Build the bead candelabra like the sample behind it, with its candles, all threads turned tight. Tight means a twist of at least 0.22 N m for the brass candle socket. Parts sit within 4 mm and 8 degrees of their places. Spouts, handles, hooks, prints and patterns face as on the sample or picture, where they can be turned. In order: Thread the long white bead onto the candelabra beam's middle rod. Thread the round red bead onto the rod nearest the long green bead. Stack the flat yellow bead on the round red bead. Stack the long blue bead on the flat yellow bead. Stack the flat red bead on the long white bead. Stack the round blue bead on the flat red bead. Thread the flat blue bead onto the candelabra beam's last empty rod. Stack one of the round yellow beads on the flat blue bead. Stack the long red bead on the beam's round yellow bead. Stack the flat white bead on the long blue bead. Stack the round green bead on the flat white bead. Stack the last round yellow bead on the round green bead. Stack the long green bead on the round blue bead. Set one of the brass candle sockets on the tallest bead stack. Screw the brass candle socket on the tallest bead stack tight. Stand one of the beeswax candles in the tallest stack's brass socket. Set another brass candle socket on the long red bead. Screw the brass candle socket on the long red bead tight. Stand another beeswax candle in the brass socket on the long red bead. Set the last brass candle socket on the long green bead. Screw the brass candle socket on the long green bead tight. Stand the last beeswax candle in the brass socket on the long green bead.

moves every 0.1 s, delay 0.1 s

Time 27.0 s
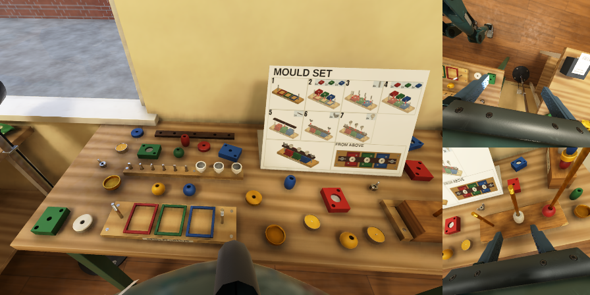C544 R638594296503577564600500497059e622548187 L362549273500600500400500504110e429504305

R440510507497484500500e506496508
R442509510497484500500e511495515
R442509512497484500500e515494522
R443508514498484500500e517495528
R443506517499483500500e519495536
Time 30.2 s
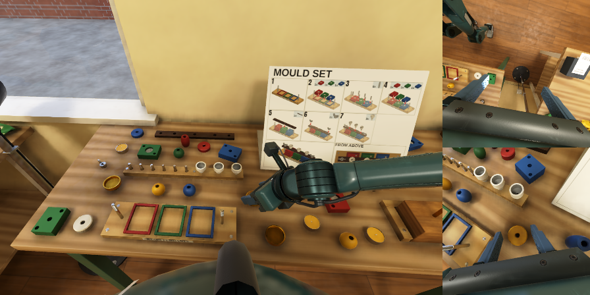C544 R521618328463583542575500566059e610545290 L362550273500600500400500504110e429504305

R500507500
R500504500
R500502500
hold
hold
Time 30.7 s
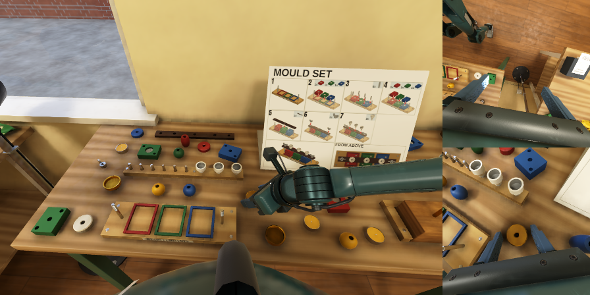C544 R521621328463583542575500566059e609547290 L362550273500600500400500504110e429504305

R500500500500500500478
hold
hold
hold
hold
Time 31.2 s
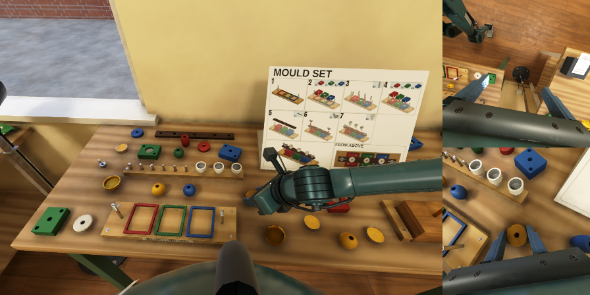C544 R521621328463583542575500566042e609547290 L362550273500600500400500504110e429504305

hold
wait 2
R500491500
R502481500e503486499
R508467499500501500500e511476493
R516457497500502500500e517471486
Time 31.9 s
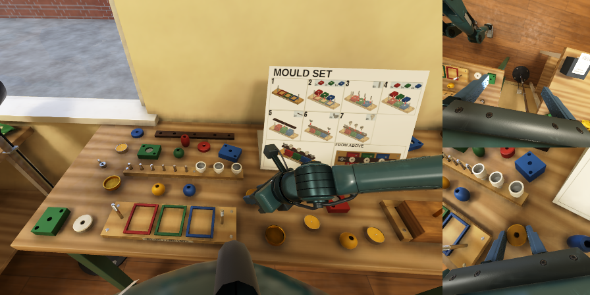C544 R521617328463583542575500566042e610545290 L362549273500600500400500504110e429504305

R526455495500504500500e524471475
R536461493500505500500
R544469492500506500500
R550476491499507500500
R553482491499508500500
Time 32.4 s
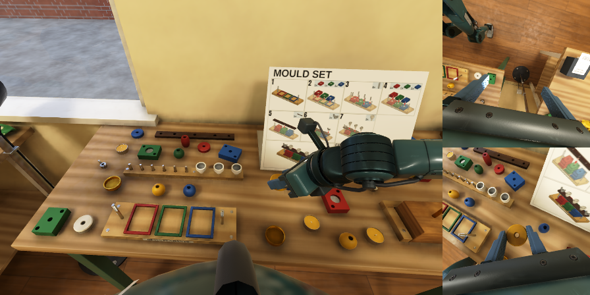C544 R536598325466583545580500560042e623533275 L362550273500600500400500504110e429504305

R553486490500508500500
R553487489500508499500
R554486489500508499500
R554486489499509500500
R554486489499509500500e503516445
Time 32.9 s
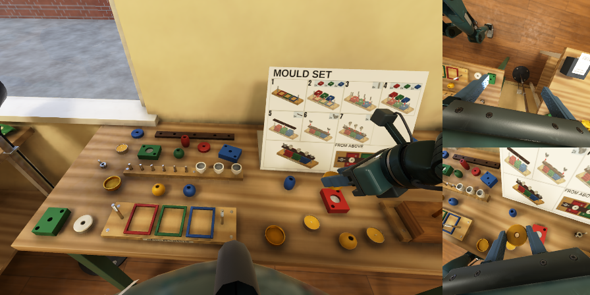C544 R564589320473583549587500549042e635536244 L362550273500600500400500504110e429504305

R553485488500509500500e498518449
R553484487500510499500e495520454
R553484487500510499500
R552485487499510500500
R553485487499510500500
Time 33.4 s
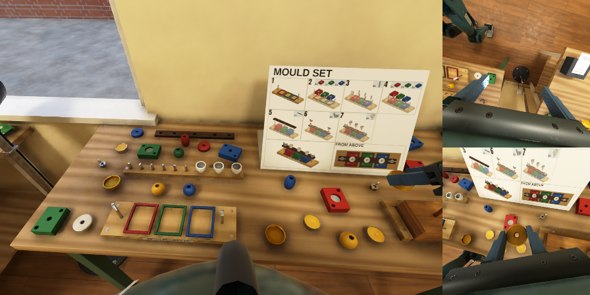C544 R592580314481583553594500533042e635544218 L362549273500600500400500504110e429504305

R553484487500510500500e491513478
R552484487500510500500e492513481
R552483486500510500500e494508487
R552483486500510499500e495505489
R552482486500509499500e497503494
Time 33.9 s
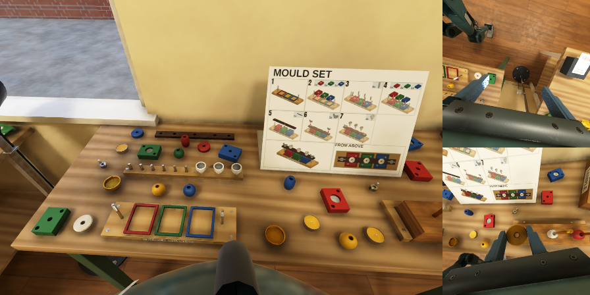C544 R619572307490583555599501516042e631550206 L362549273500600500400500504110e429504305

R552481486500509499500e498503496
R551483485499510500500e500501500
R551482486500510500500e501499502
R551483487500509500500e502497503
R548488491500508499500e504495508
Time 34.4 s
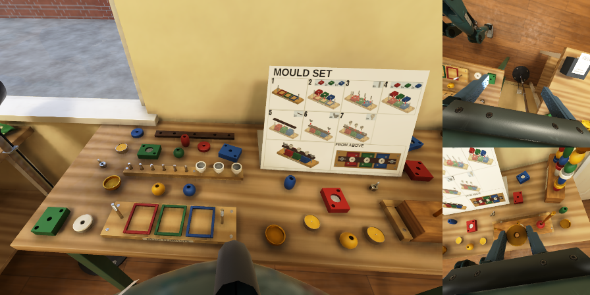C544 R646563300500583556600501499042e630551204 L362549273500600500400500504110e429504305

R542494496500507499500
R529501502500505499500
R515505506500503500500
R505505506
hold
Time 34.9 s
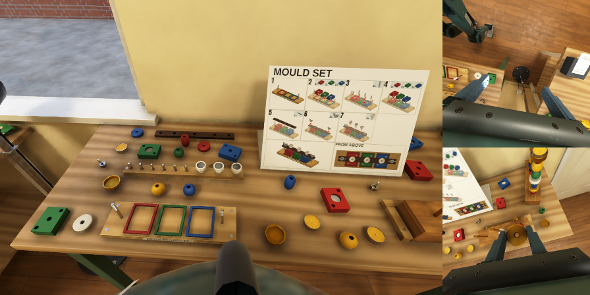C544 R664560299506583556599500489042e632549208 L362549273500600500400500504110e429504305

hold
hold
hold
R500500503
R501500508
R502500515
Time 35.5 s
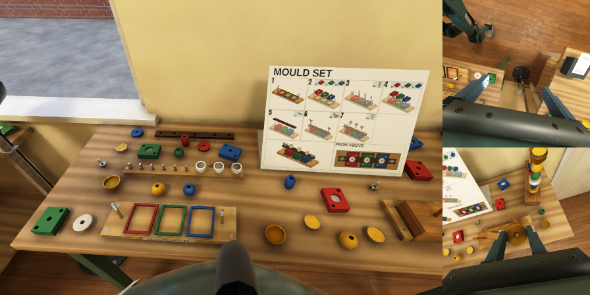C544 R665561300506583556599500489042e632548208 L362549273500600500400500504110e429504305

R503501520
R502502519
R501504514
R501506507
R501508502
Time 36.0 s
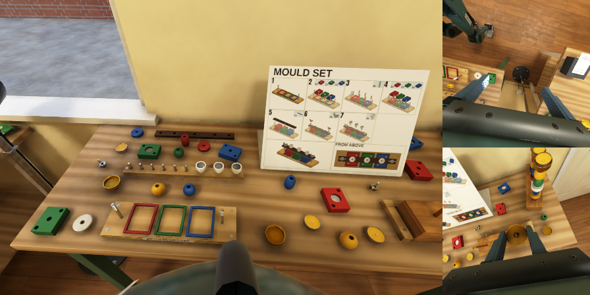C544 R666562308506583556599500489042e634545214 L362549273500600500400500504110e429504305

R500510500
R500511500
R500515500
R500521499e498506495
R500528499e497508493
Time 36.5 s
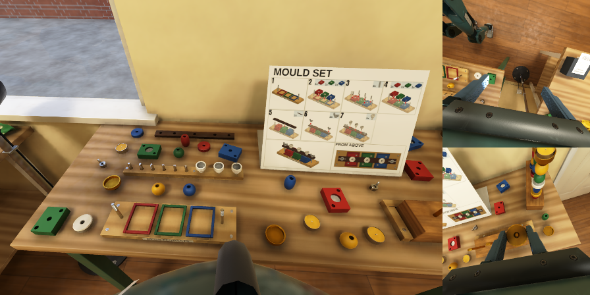C544 R666569309506583556599500489042e634545213 L362549273500600500400500504110e429504305

R500533500
R500536500
R500537499
R500535499
R500533499e499503498
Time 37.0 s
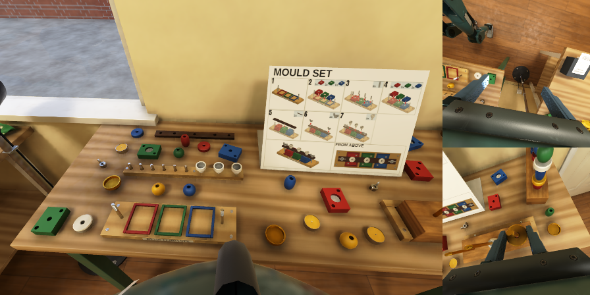C544 R666586308506583556599501489042e632548210 L362549273500600500400500504110e429504305

R500527500e499504499
R500521500
R500514500
R499509500
R499504500
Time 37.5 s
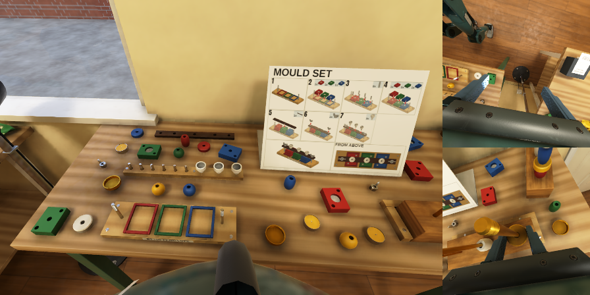C544 R666598308506583556599501488042e632548209 L362549273500600500400500504110e429504305

hold
hold
R500500499500500500518
hold
R500500500
hold
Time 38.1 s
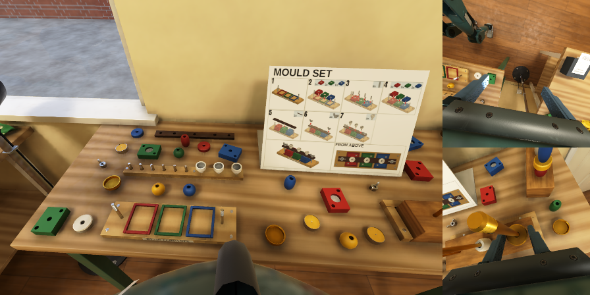C544 R666599308506583556599500488052e632549209 L362549273500600500400500504110e429504305

R500499500
R499492495
R497483490500500500486
R490471484
R482463480500499500500e491507480
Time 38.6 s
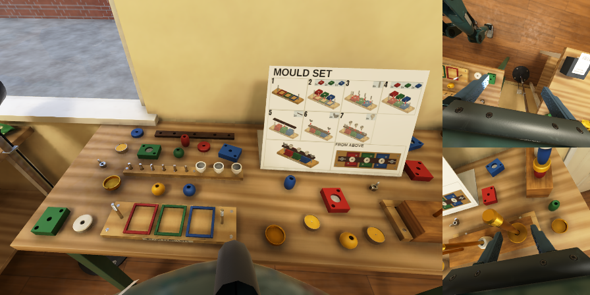C544 R665595306506583556599500488059e631549207 L362549273500600500400500504110e429504305

R470464480499498500500e490509480
R460470484499498500500
R451480491500497500500
R445489497500496500500
R442496504500496500500e497501495
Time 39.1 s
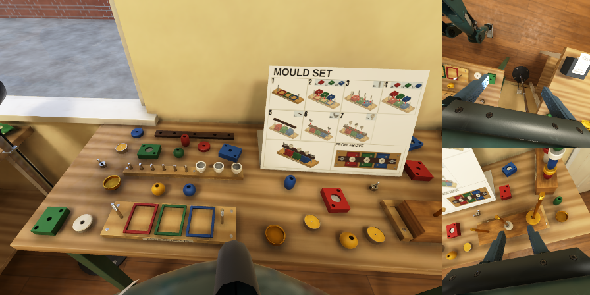C544 R649579298505583556600500491045e627551197 L362549273500600500400500504110e429504305

R442499509500496501500e501502502
R443502514500495501500e506497511
R444504518500495501500e510493518
R446506522500495500500e514489527
R447507525500495500500e517486534
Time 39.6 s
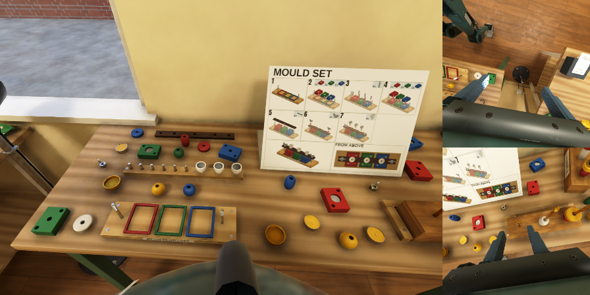C544 R619579302501583556600500499045e628550199 L362549273500600500400500504110e429504305

R448509526500494500500e517483542
R449509528500494501500e515483549
R450510528500494501500
R450511528501494500500
R449514527501494500500
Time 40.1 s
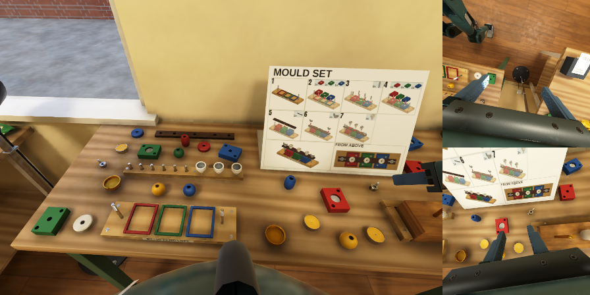C544 R592584316495583555600500509045e636542223 L362549273500600500400500504110e429504305

R450514528501493500500
R450515527500493500500
R450516527500493501500
R451519526500493501500
R455524525501493500500e475499556
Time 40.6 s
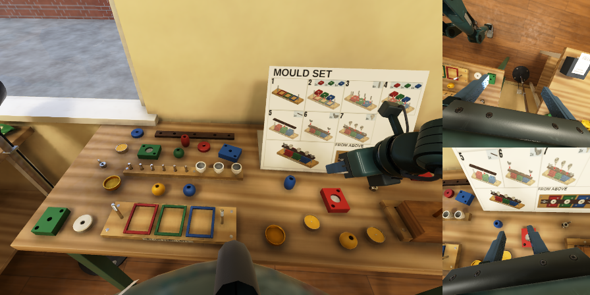C544 R566592329489583554598500520045e632534256 L362550273500600500400500504110e429504305

R462530520501494500500
R472533515501495500500
R484528509
R494519504500499500500
R499509501
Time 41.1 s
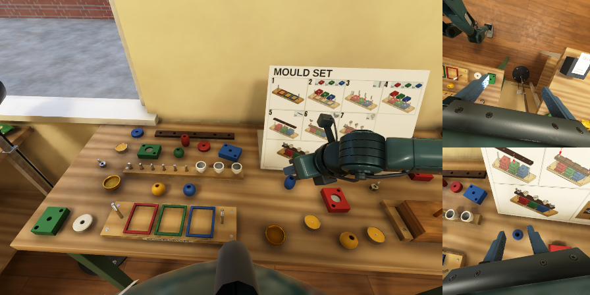C544 R548606339484583554596500530045e621537278 L362549273500600500400500504110e429504305

hold
hold
hold
hold
R500502500
R500505500
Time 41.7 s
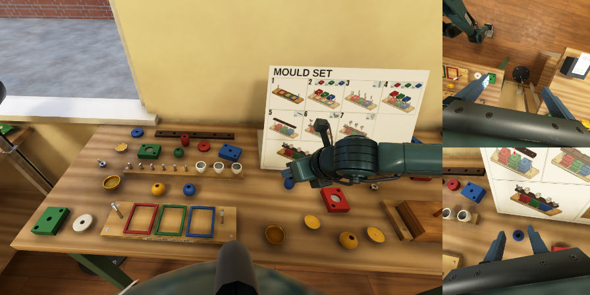C544 R548608339484583553595500530045e621538278 L362549273500600500400500504110e429504305

R500510499
R501513499
R501516500e499505502
R500517500e498505503
R500515500
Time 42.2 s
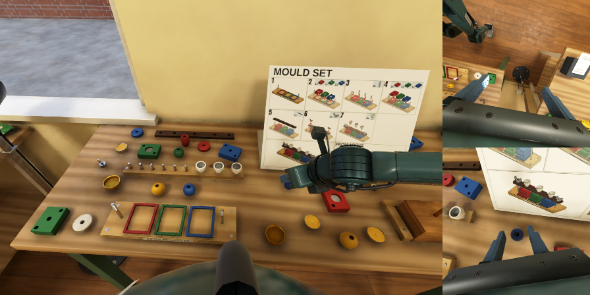C544 R548614339483583553595500530045e620540279 L362549273500600500400500504110e429503305

R500512500
R500509500
R500505500
R500502500
hold
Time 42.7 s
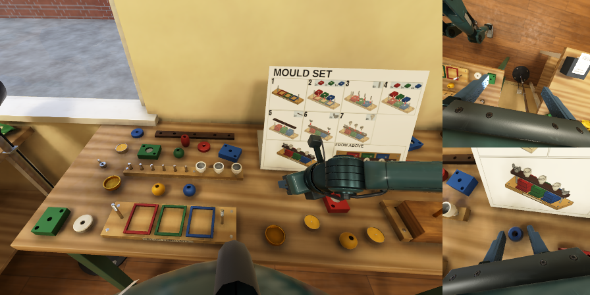C544 R548620339484583553596500530045e619544280 L362550273500600500400500504110e429504305

R499500500500500500478
hold
R500500500
hold
hold
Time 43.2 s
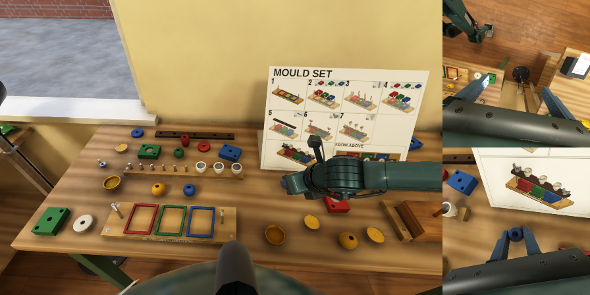C544 R548620339484583553596500530029e619544280 L362550273500600500400500504110e429504305

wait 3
R500491500
R502480499
R507465498
R515456495500502500500e514476480 Le500501500
R525454491500503500500e520475469
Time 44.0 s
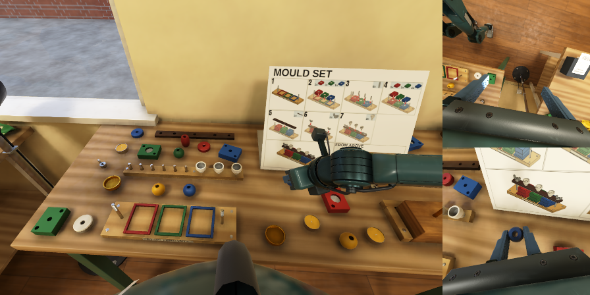C544 R549612338484583554596500530029e621540277 L362550273500600500400500504110e429504305

R534459487500504500500
R543468484499505500500
R548475482499506500500
R551480481500506500500
R552482481500506500500
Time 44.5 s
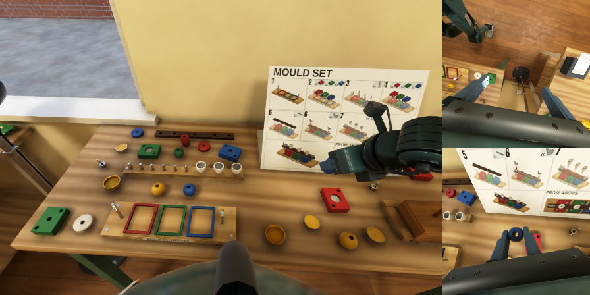C544 R568592332487583554597500522029e632534256 L362549273500600500400500504110e429504305

R552483481500506500500
R552483481500505499500
R551483481499505499500
R551482481499505500500e495517457
R551481481500505500500
